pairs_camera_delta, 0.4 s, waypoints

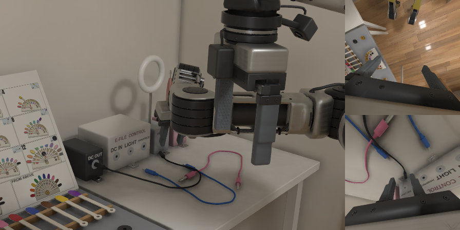R -3 67 1383, -18 77 62, -93 6 -35, 39. L 84 26 641, -5 95 31, 28 31 -91, 110. Base. Camera 555, 5 -95 -31

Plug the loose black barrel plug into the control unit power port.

R: position x=-17 y=+0 z=+38 rotation rx=+2.2 ry=-15.4 rz=-4.4 | L: position x=+0 y=+0 z=+0 | base forward=+0 left=+0 turn_left=+0.0
